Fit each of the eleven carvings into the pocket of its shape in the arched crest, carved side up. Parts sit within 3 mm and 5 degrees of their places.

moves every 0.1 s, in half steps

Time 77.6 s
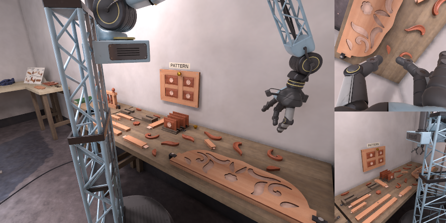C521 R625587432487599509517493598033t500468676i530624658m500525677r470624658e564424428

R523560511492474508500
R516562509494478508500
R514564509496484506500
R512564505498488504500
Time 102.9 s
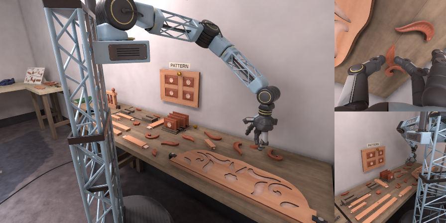C521 R622626456502600503509497600021t500475676i530611668m500520678r470607670e555486516

R492472458493454480500e487492523
R492480456491450482500e489500517
R492484456489448482500i500497501
R492488454487448485500
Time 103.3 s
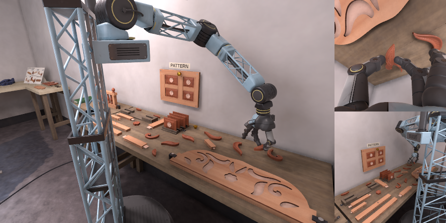C521 R620622447515599500472505596021t500475676i530606671m500520678r470606671e553485520

R490490452483446487500
R490492448481442487500e483540515
R489494444479438489500e479552515
R489498440476432493500e476568509
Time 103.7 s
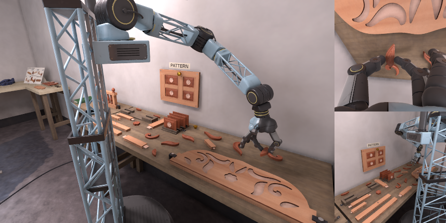C521 R618620437524597495439519577021t500475676i530605671m500520678r470606671e549492523

R489498438474428495500e476574503
R489500438474432497500e476578497
R491500442476436501500
R491502446476440501500e495544482
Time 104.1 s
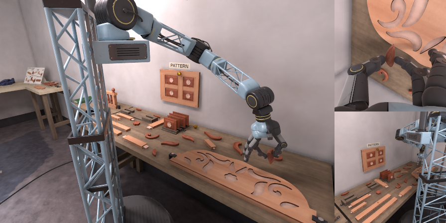C521 R616620424528596491410529532021t500475676i530605671m500520678r470606671e545508522

R491502446476442501500e511514477
R491500446476442501500e515508475
R491500446476442503500e521498471
R489500444476442505500e521500469
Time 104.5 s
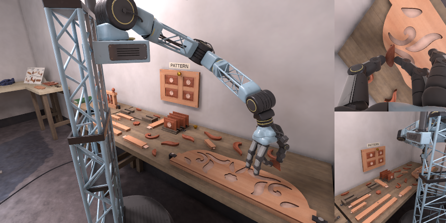C521 R615620410531594487406528479021t500475676i530605671m500520678r470606671e548510517

R491500444476440505500e517506469
R489502442478438507500e516516463
R491500440478436511500e522510455
R491502436479434515500e528502447
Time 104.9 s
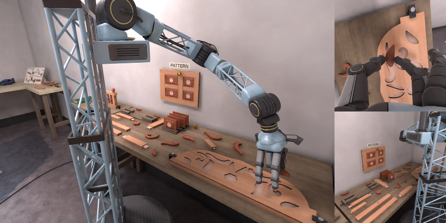C521 R613620398530594486426514434021t500475676i530605671m500520678r470606671e552512508

R493504434483432521500e529508437
R491508434485430525500e533506426
R491512432491430526500e534502416
R495514434497430528500e534502404
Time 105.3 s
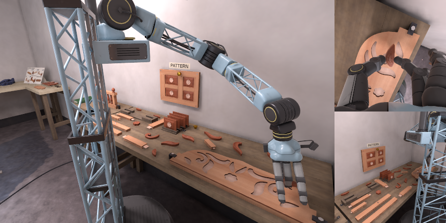C521 R610623383518598492469498405021t500475676i530605671m500520678r470606671e559513493

R493524444501440526500e528506409
R496530460505456520500e518508423
R497536476505472512500e511506441
R500540490e506504466
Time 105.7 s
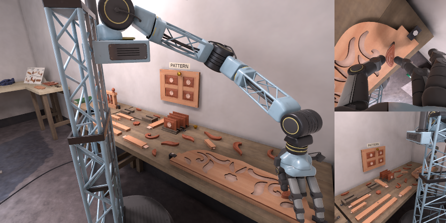C521 R610630376507600498499498400021t500475676i530605671m500520678r470606671e563515476

R500532498500498500500e501506486
R498514502
hold
hold
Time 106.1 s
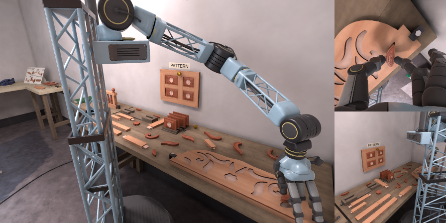C521 R609633376507600498499498400021t500475676i530605671m500520678r470606671e563516474

hold
R500506496500496500500e504496490
R500512492500494500500e505492484
R500514494e503498486
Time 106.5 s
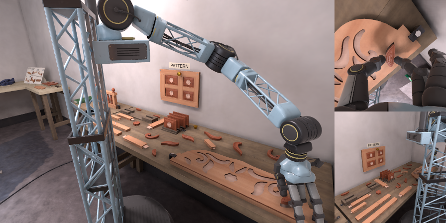C521 R609635375507600498502498400021t500475676i530605671m500520678r470606671e564515472

R500516500
R500514502
R500512500
R500508498e504496492
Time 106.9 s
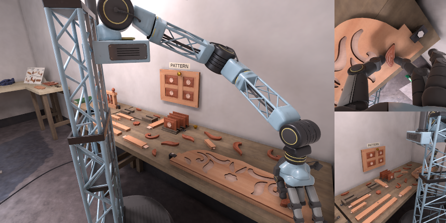C521 R609638375507600498502498400021t500475676i530605671m500520678r470606671e563516471

R500506498e506488492
Re504492496
hold
hold
hold
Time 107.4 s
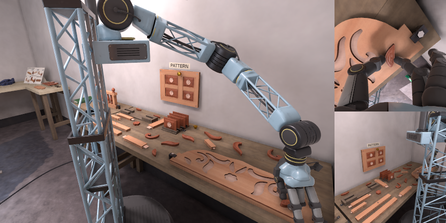C521 R610638375507600498501498400021t500475676i530605671m500520678r470606671e564515470

Rt500502499m500497499
Rt500501500m500499500
Rt500499500m500501500
hold
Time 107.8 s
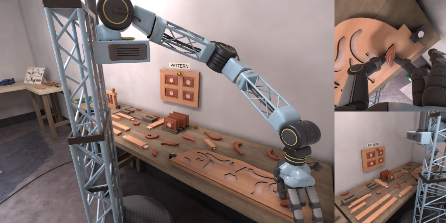C521 R610638375507600498501498400023t500475676i530605671m500522678r470606671e564515470

Rt500498500m500501500
Rt500498500m500501500
Rt500495500m500504500
Rt500495500
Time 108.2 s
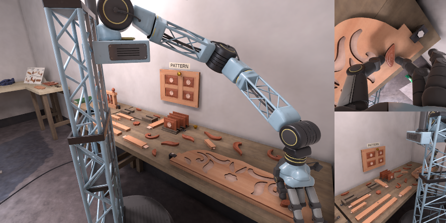C521 R609638375507600498501498400028t500473676i530605671m500524678r470606671e564515469

Rt500495500m500502499
Rt500496501
hold
hold
R500480502t500495500i500506497m500504500r500505497
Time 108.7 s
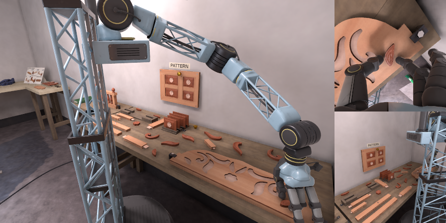C521 R609638375507600498501498400032t500469676i530605671m500525677r470606671e564515469

R500456504t500491500i500511493m500508501r500512492
R499430522498504494500t500491500i500515490m500510501r500514490
R494418546495510488500t500491500i500512491m500511501r500512491
R494422580493516482500t500491500i500508493m500512500r500507494
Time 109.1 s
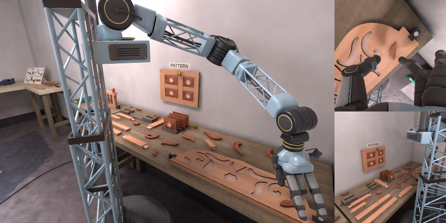C521 R609627378510599497499497400048t500462676i530618663m500533678r470618663e565505480

R491436605495522476500t500490500i500505496m500512500r500504496
R488452621499526474500t500489500m500512500r500503497
R486460627503528474500t500488500m500512500r500505496
R482468629507528478500t500487500m500512500
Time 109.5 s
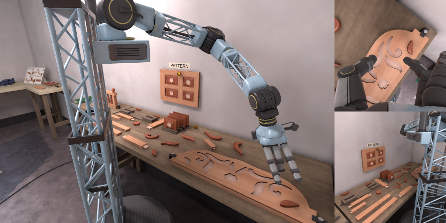C521 R607613404529595491479497402077t500449676i530625657m500549679r470622660e558493509

R478476629511526479500t500490500m500509500r500503497
R476482629515526481500
R474484629519526485500
R472486629522524489500
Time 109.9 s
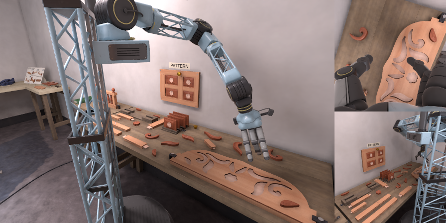C521 R602608433541591493460511409094t500440676i530624657m500558679r470624657e546481529

R468488628524524493500
R464492626526526499500
R462494626526526503500e469420531
R460496626526524503500e471420525
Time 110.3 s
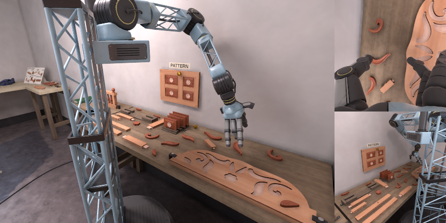C521 R594606460543590501443528422095t500439676i530624657m500558679r470625657e537466541

R458496624526524505500
R454498622526526507500
R452498620528526509500
R446500619529526511500
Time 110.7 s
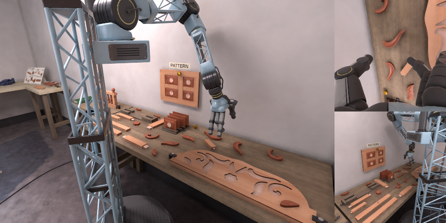C521 R584606488541591510428539442095t500439676i530624657m500558679r470625657e530451545

R443500617527526511500e480444503
R441500617525524511500e480446503
R437500617525524513500
R433500613525526515500
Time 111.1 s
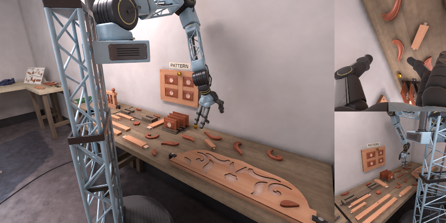C521 R571606514537591520416542465095t500439676i530624657m500558679r470625657e525439547

R431500609525526515500
R429500609523524515500e484468501
R425500608523524515500e486472501
R421500606523524517500
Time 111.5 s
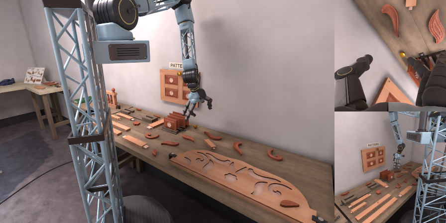C521 R555606538532590528407536490095t500439676i530624657m500558679r470625657e520432548

R419502604521524519500
R419504602519524519500
R415506598517524519500
R411506598515524519500e480498511
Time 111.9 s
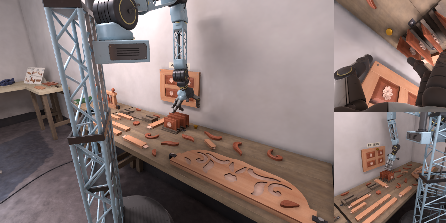C521 R537607560526590535404523513095t500439676i530624657m500558679r470625657e514430551

R410508596513522521500e482500511
R408510592509522524500e479502513
R406512593503524524500e473504517
R404516591499524524500e461506524
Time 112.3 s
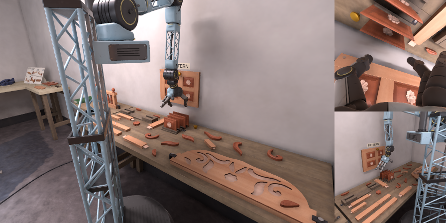C521 R517609581519591537405506532095t500439676i530624657m500558679r470625657e508430555

R402518589495524524500e449510530
R402522587491524520500
R402524585487524519500
R409526572485522515500
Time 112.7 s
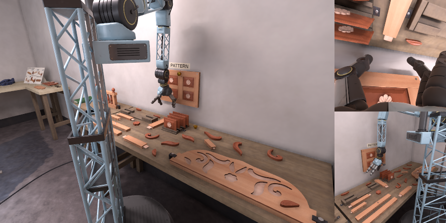C521 R496614600510596528413495549095t500439676i530624657m500558679r470625657e491433564

R423528560484518511500
R432532553484516509500
R436542549484516507500
R440552543484514505500
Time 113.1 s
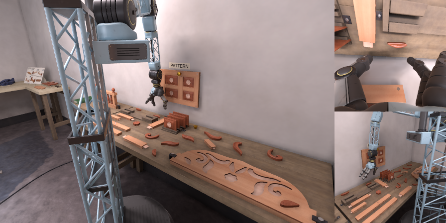C521 R480622612506599515421496561095t500439676i530624657m500558679r470625657e466442573

R457554530488510503500
R483548515
R498532502
R504512498
